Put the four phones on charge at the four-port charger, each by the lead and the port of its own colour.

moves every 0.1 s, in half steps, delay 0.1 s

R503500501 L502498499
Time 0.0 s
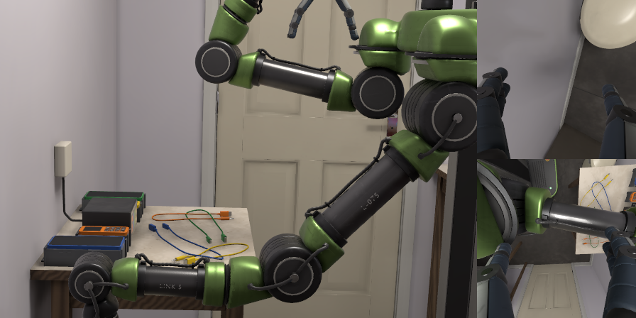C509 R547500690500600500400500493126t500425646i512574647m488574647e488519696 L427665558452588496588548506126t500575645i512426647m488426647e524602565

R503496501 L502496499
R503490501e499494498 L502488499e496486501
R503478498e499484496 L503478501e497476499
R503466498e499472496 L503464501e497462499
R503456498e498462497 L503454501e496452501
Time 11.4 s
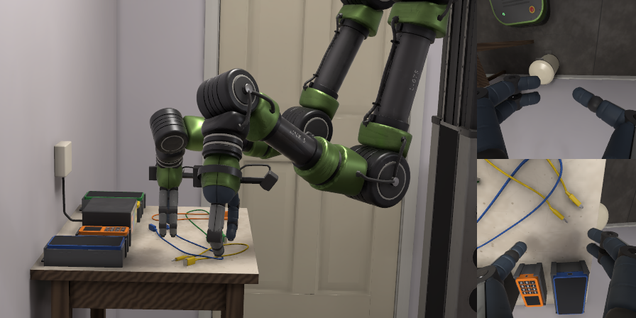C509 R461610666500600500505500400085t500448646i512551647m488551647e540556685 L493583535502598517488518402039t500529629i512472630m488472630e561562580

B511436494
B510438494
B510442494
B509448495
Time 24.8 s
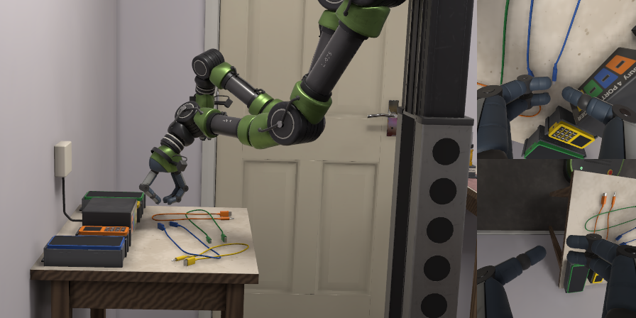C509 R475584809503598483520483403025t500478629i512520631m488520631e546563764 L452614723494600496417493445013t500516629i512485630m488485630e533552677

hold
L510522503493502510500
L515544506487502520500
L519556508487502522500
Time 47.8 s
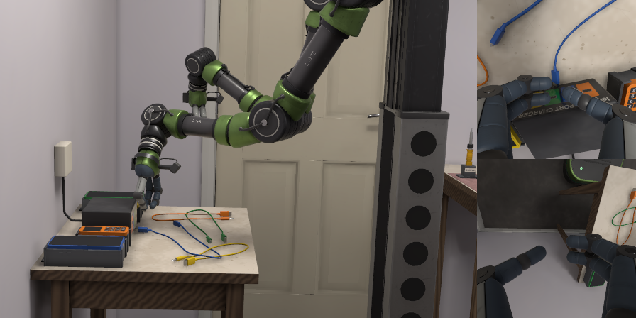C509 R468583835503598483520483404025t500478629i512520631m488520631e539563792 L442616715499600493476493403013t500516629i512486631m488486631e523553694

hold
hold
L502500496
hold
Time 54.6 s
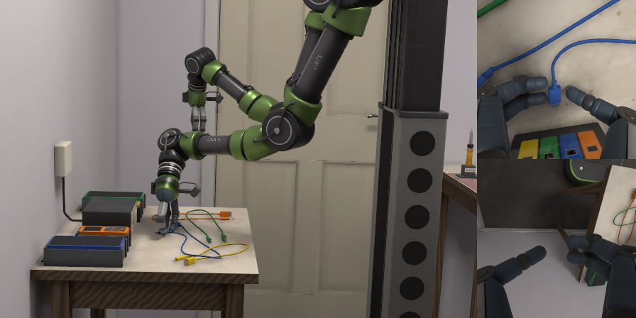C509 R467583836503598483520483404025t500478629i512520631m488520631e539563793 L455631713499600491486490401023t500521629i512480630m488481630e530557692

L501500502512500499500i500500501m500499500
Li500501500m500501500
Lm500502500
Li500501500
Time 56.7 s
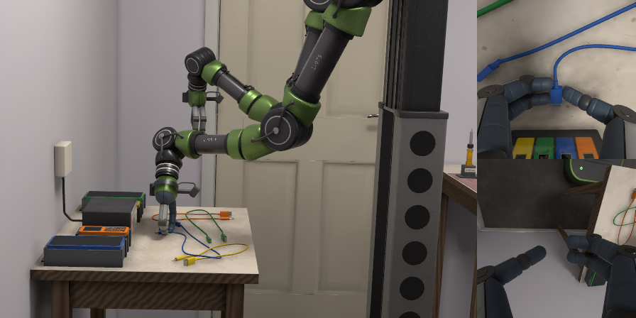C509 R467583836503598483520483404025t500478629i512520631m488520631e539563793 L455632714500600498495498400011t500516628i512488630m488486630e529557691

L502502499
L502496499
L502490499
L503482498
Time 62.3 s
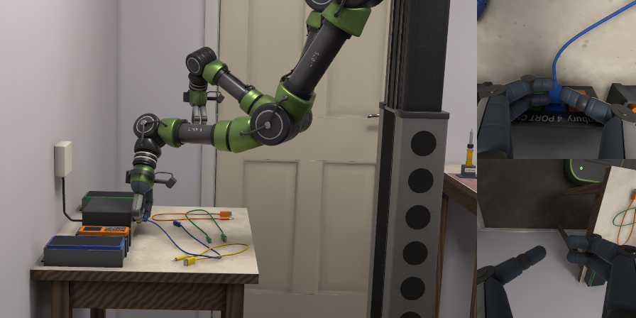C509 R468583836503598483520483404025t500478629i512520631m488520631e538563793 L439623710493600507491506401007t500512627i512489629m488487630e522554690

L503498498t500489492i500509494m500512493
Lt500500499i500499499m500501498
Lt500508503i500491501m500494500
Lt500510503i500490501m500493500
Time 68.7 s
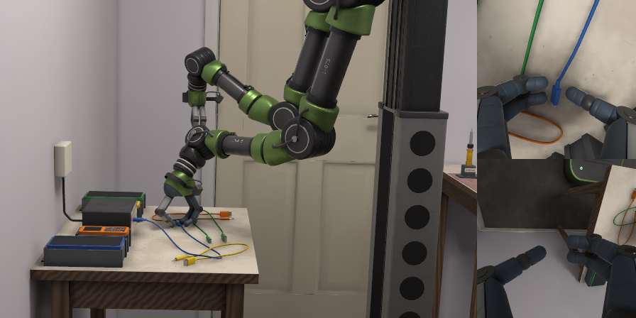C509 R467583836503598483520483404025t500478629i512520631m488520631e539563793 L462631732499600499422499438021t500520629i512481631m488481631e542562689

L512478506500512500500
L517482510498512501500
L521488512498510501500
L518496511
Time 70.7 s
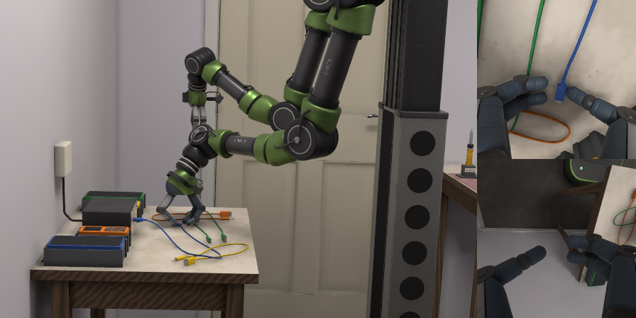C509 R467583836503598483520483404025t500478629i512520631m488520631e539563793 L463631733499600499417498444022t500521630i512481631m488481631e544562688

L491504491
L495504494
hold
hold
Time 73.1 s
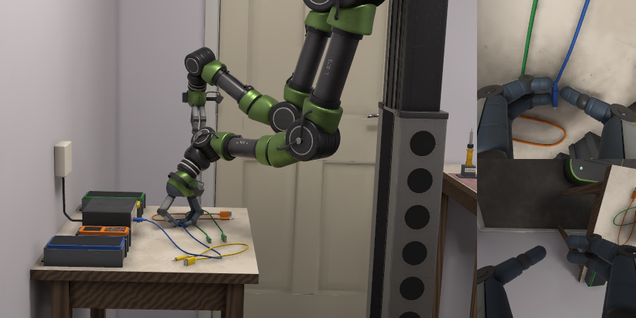C509 R467583836503598483520483404025t500478629i512520631m488520631e539563793 L462631731495600497418494443009t500514629i512487630m488487630e545562688

L502502496504500495500m500499500
L503502498t500502501
hold
L503502498500500500500
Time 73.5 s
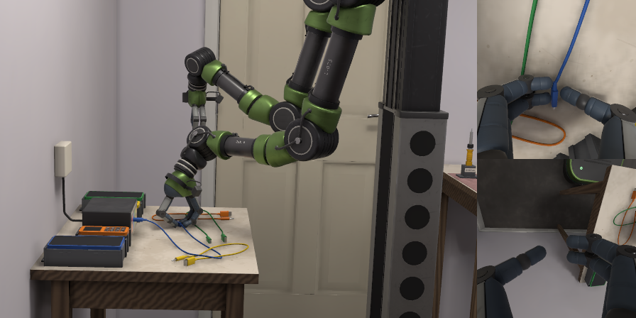C509 R467583836503598483520483404025t500478629i512520631m488520631e539563793 L462631731499600500418499443010t500513629i512487631m488486631e544562688

hold
Rt500498503i500502502m500502502 Lt500502502
Rt500486512i500513511m500513511
Rt500467517i500533517m500533517 Lt500503502
Rt500456513i500541514m500541514
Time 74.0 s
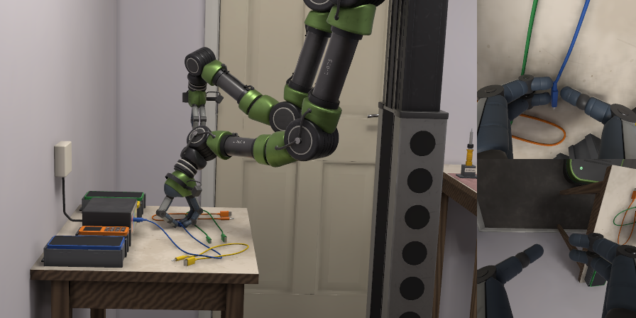C509 R467583836503598483520483404041t500470637i512528638m488528638e539563793 L462631731499600500418499443010t500514629i512487631m488486631e544562688

Rt500462505i500536505m500536505 Lt500503502
hold
Rt500490498i500512498m500513498
Rt500497499 Lt500504503
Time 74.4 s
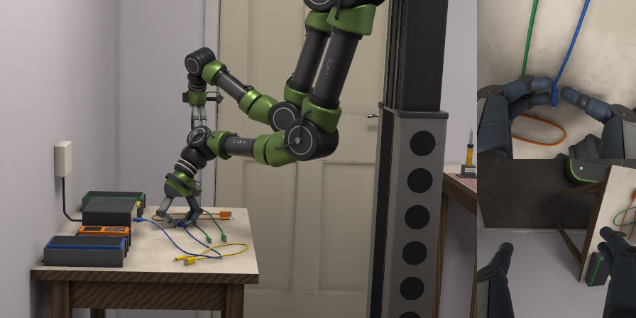C509 R467583836503598483520483404124t500427646i512569648m488568648e539563793 L462631731499600500418499443010t500514629i512487631m488486631e544562688

Ri500504499
Rt500508500i500492500m500491500 L502500499500498500500
Rt500512500i500489500m500488500 L500494503498494501500
Rt500511499i500489499m500489499 L500488507
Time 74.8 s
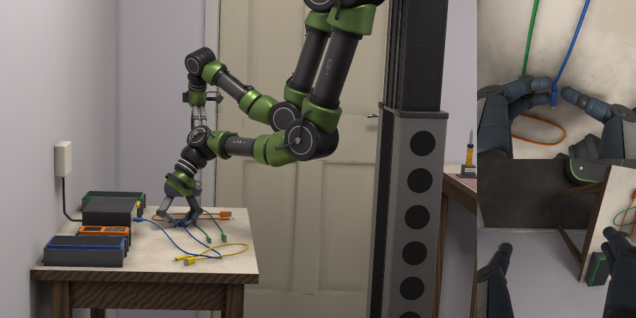C509 R467583836503598483520483404121t500430646i512568647m488568647e539563793 L462631732499600500418499442011t500514630i512487631m488486631e544562688

Rt500510499i500490499m500490499 L504484509
Rt500511500i500489500m500489500 L509484509500498500500t500499500
Rt500512500i500488500m500488500 L512492506t500498498
Rt500512500i500488500m500488500 L511498505
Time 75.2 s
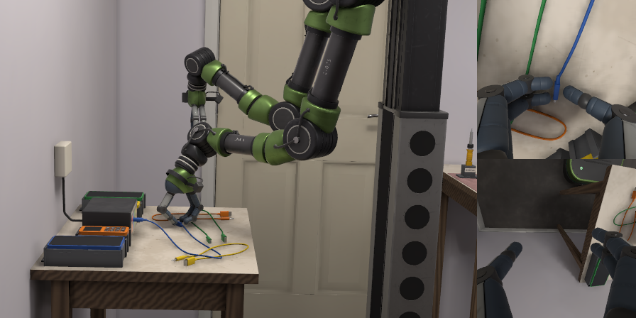C509 R467583836503598483520483404093t500444646i512554647m488554647e539563793 L463629733498600499420498440013t500517631i512487631m488486631e543562689

Rt500511500i500488500m500488500 L508504501
Rt500512500i500488500m500488500 L503504500
Rt500512500i500488500m500488500 L500504497t500499500
Rt500512500i500488500m500488500 L496502495
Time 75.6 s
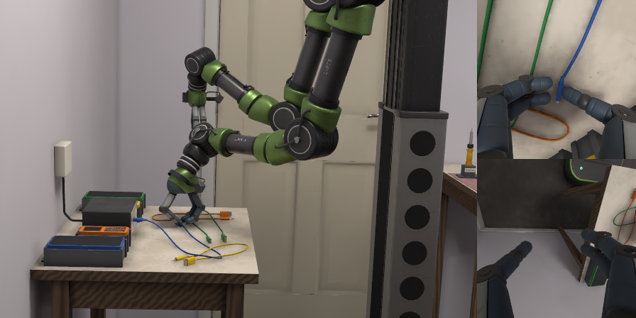C509 R467583836503598483520483404065t500458646i512540647m488540647e539563793 L464630734499600499420498440011t500515630i512487631m488486631e544562689

Rt500512500i500488500m500488500 L495502494
Rt500512500i500488500m500488500
Rt500512500i500488500m500488500 L500496497
Rt500509500 L504492499
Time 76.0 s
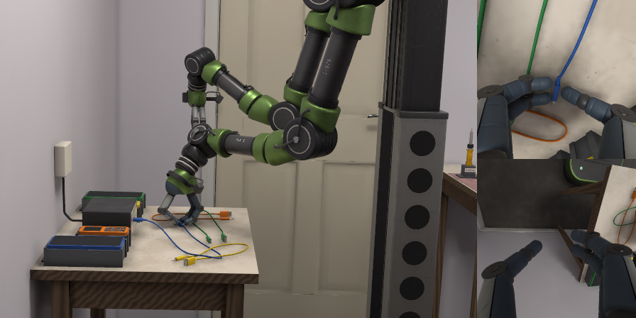C509 R467583836503598483520483404036t500473646i512526647m488526647e539563793 L463630733499600499420498440011t500514630i512487631m488486631e543562689

Rt500506498i500495499m500495499 L507488502
Rt500503500i500497500m500497500 L510490503
Rt500505499i500496499m500496499 L511494505
Rt500512496i500491497m500491497 L510500503
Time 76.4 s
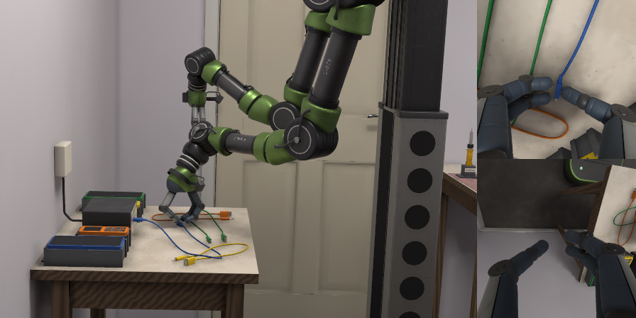C509 R467583836503598483520483404022t500480645i512519646m488519646e539563793 L464629734499600499420498440011t500514630i512487631m488486631e544562689

Rt500501500i500499500m500498500 L507506502
Rt500507498i500494499m500494499 L503506500
Rt500495503i500502502m500502502 L500506497
Rt500503499i500497499m500498499 L496506495
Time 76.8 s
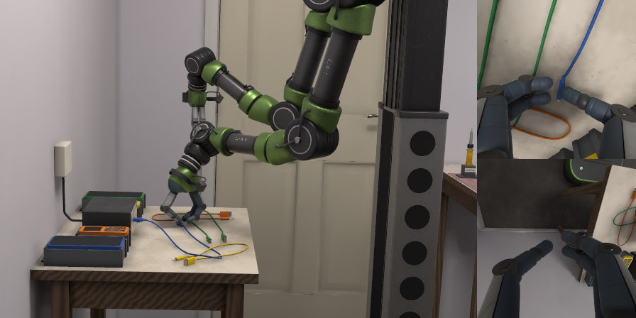C509 R467583836503598483520483404009t500488643i512514645m488513645e539563793 L464629734498600499420498440010t500514629i512487631m488486631e544562689

Rt500495502i500503501m500503501 L495508494
Ri500502501 L495508494t500501501
L495506494
L495502494
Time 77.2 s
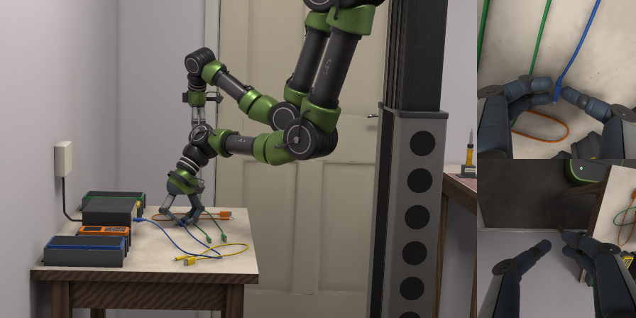C509 R467583836503598483520483404015t500484645i512515646m488515646e539563793 L463630734499600499420498440011t500514630i512487631m488486631e543562689

L498502494
L499502496
L500502497
hold
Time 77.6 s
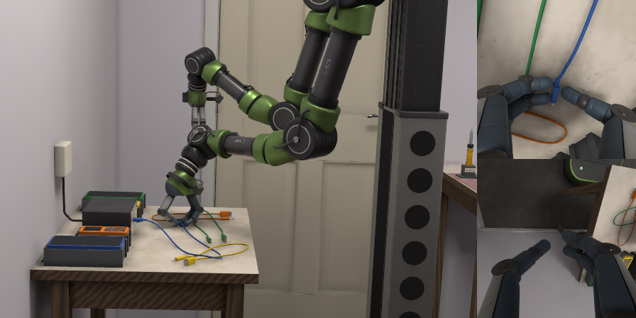C509 R467583836503598483520483404016t500483646i512516647m488516646e539563793 L463631733499600499420498440011t500514630i512487631m488486631e543562689

hold
hold
hold
hold
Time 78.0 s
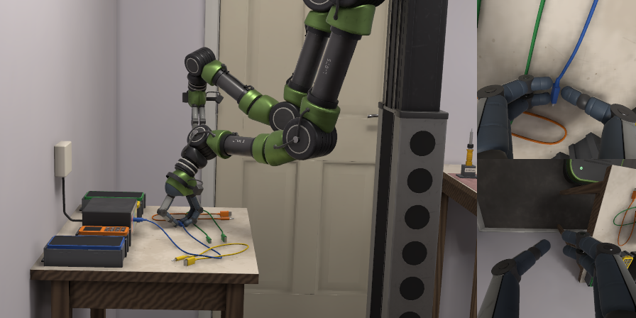C509 R467583836503598483520483404016t500483646i512516647m488516646e539563793 L463631733499600499420498440011t500514630i512487631m488486631e543562689

L502490499t500505500i500495500m500496500
L503478498
L503466498498502501500
L505460496498508501500
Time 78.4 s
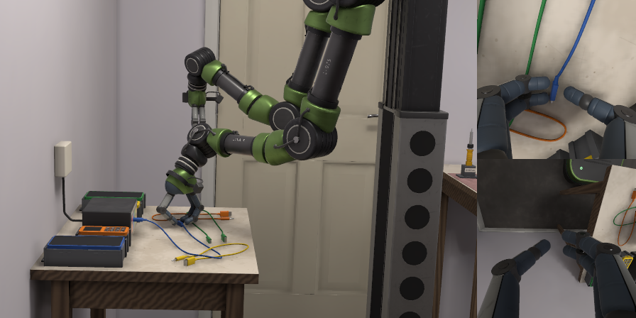C509 R467583836503598483520483404016t500483646i512516647m488516646e539563793 L463629733499600499420498440018t500518630i512483631m488483631e543562689

L506452498498514504500
L508450497496518505500
L508462497498514504500
L505478496
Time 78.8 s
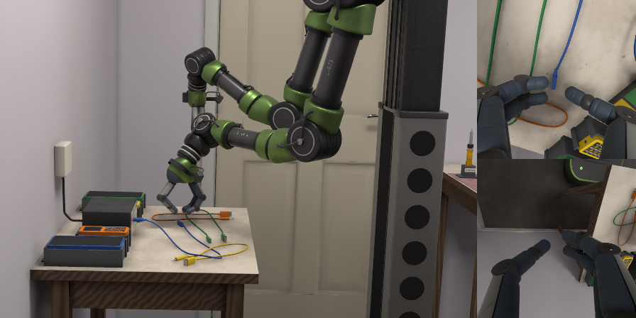C509 R467583836503598483520483404016t500483646i512516647m488516646e539563793 L463621733496600498415495447020t500519630i512482631m488482631e546563687

L503492498500504500500
hold
hold
hold
Lt500502502i500498502m500498502
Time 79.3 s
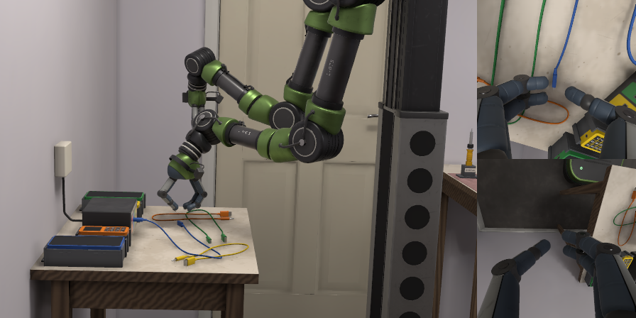C509 R467583836503598483520483404016t500483646i512516647m488516646e539563793 L464620732496600497414495449020t500519630i512482631m488482631e547563686

Lt500514511i500486511m500486511
Lt500535517i500466517m500466517
Lt500547514i500457514m500457514
Lt500540505i500463505m500462505
hold
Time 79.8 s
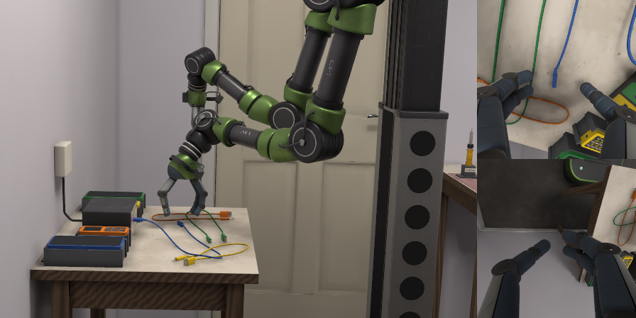C509 R467583836503598483520483404016t500483646i512516647m488516646e539563793 L464620732496600497414495449082t500551647i512452648m488452648e547563686

Lt500510498i500487498m500487498
hold
Lt500501499m500496499
Lt500492500i500509500m500509500
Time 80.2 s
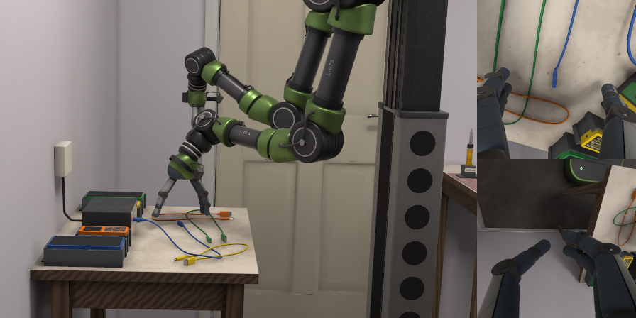C509 R467583836503598483520483404016t500483646i512516647m488516646e539563793 L464620732496600497414495449126t500575646i512427647m488427647e547563686

Lt500488500i500512500m500512500
Lt500489499i500510499m500511499
Lt500490499i500509499m500510499
Lt500489500i500510500m500511500
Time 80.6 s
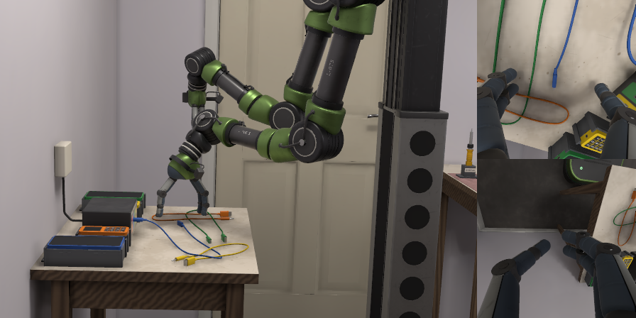C509 R467583836503598483520483404016t500483646i512516647m488516646e539563793 L464620732496600497414495449107t500563646i512439647m488439647e547563686

Lt500496500i500502500m500503500
Lt500482501i500513501m500514501
Lt500496500i500504500m500503500
hold
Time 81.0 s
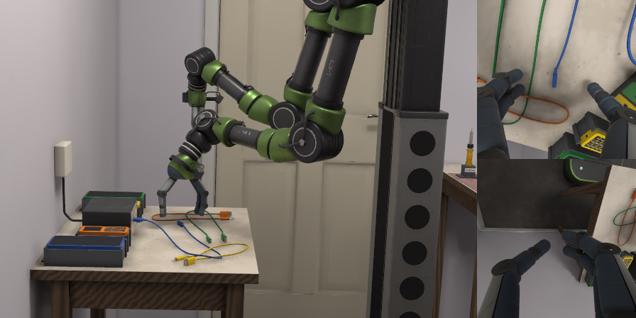C509 R467583836503598483520483404016t500483646i512516647m488516646e539563793 L464620732496600497414495449082t500549646i512449647m488451647e547563686

Lt500504499i500499499
Lt500492500i500507500m500508500
Lt500489500i500511500m500512500
Lt500489500i500512500m500512500
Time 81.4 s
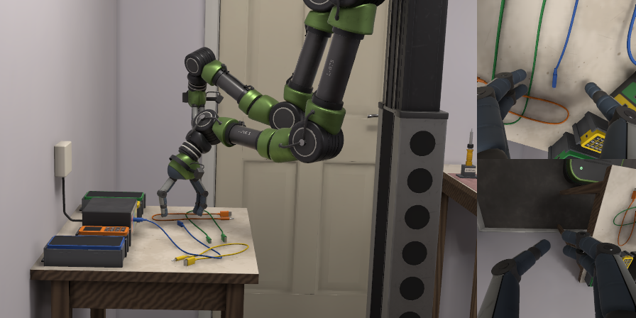C509 R467583836503598483520483404016t500483646i512516647m488516646e539563793 L464620732496600497414495449076t500547646i512453647m488454647e547563686

Lt500489500i500511500m500512500
Lt500488500i500512500m500512500
Lt500496500i500504500m500503500
Lt500489497i500509498m500509498
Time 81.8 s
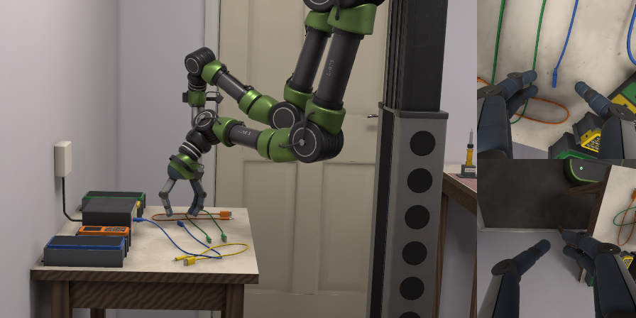C509 R467583836503598483520483404016t500483646i512516647m488516646e539563793 L464620732496600497414495449048t500533646i512467647m488468647e547563686

Lt500496500i500504500m500504500
Lt500491498i500507499m500507499
Lt500479493i500517496m500517496
Lt500497500i500503500m500503500
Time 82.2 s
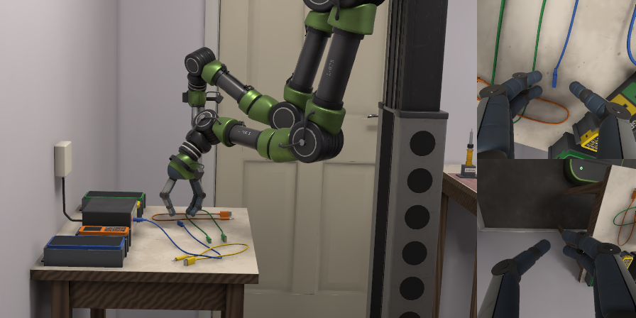C509 R467583836503598483520483404016t500483646i512516647m488516646e539563793 L464620732496600497414495449034t500525644i512473646m488474646e547563686

Lt500507502i500497501m500496501
hold
Lt500507502
hold
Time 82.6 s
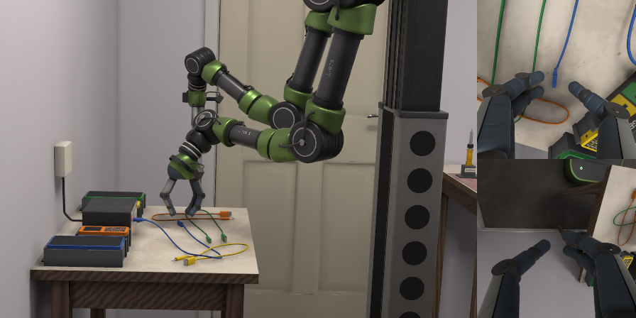C509 R467583836503598483520483404016t500483646i512516647m488516646e539563793 L464620732496600497414495449035t500526645i512474646m488475646e547563686

hold
L502502499t500496500i500504500m500504500
L502504499500500503500t500492500i500507500m500507500
L503510500t500496499i500502500m500502500
L503512500t500497500i500502500m500502500
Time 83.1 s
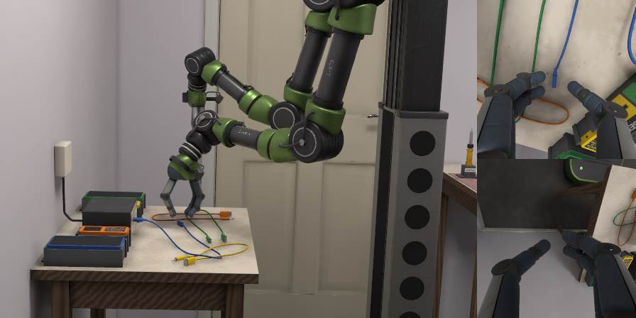C509 R467583836503598483520483404016t500483646i512516647m488516646e539563793 L464620732495600497414495449028t500523646i512478646m488478646e547563686

L504516499500500503500t500495500i500504500m500504500
L504518499t500496500
L504522499t500496500i500504500m500504500
L502524499498500501500i500501500m500501500
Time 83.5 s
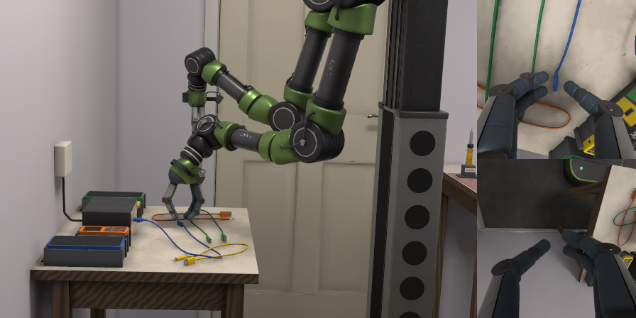C509 R467583836503598483520483404016t500483646i512516647m488516646e539563793 L464623733494600497414493449020t500519645i512481646m488481646e547563686

L502522499t500494498i500504499m500504499
L502518499t500499500i500501500m500501500
Lt500496498i500504499m500504499
Lt500501500i500500501m500500501
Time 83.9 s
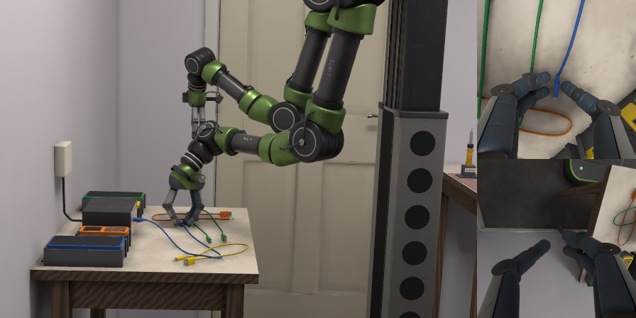C509 R467583836503598483520483404016t500483646i512516647m488516646e539563793 L464627733494600496414493449014t500515645i512484646m488484646e547563687

Lt500497499i500503499m500502499
Lt500494499i500504499m500504499
L500502497t500492497i500506498m500506498
Lt500493498
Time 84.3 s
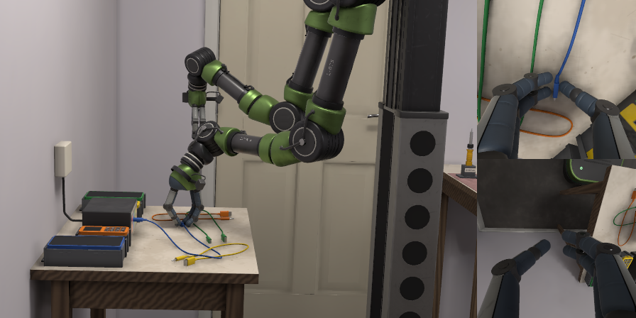C509 R467583836503598483520483404016t500483646i512516647m488516646e539563793 L464627733494600496414493449007t500511643i512487645m488487645e547563687

Lt500495498i500505499m500505499
hold
hold
L502494499t500496499
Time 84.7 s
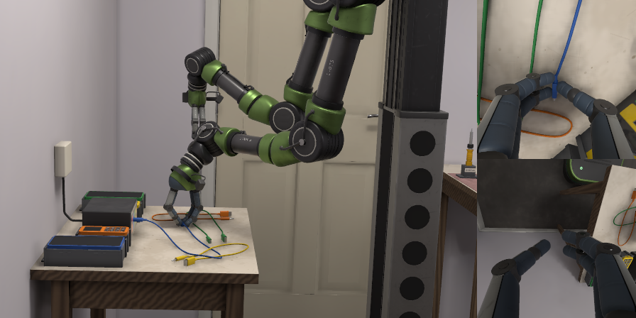C509 R467583836503598483520483404016t500483646i512516647m488516646e539563793 L464627733494600496414493449002t500508642i512489645m488488645e547563687

L502488499m500505499
L502480499t500495499i500504499
L503474498i500505498
L503466498m500506498
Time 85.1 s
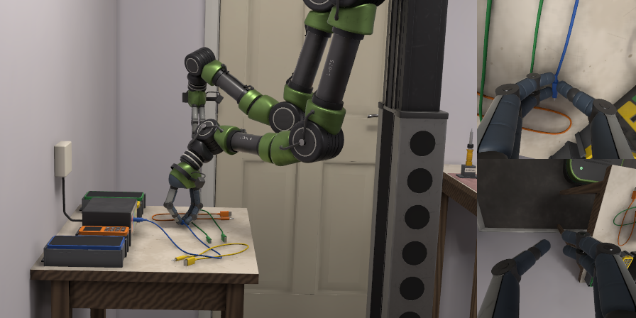C509 R467583836503598483520483404016t500483646i512516647m488516646e539563793 L464625733494600496414493449002t500508643i512489645m488489646e547563687

L503462498t500494498i500505498
L502472499
hold
Li500505499
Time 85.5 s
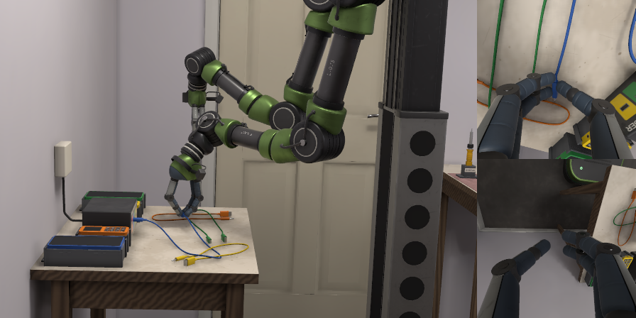C509 R467583836503598483520483404016t500483646i512516647m488516646e539563793 L464620733494600496414493449001t500508643i512490645m488489646e547563686

hold
Lm500507498
hold
L500504497504502495500
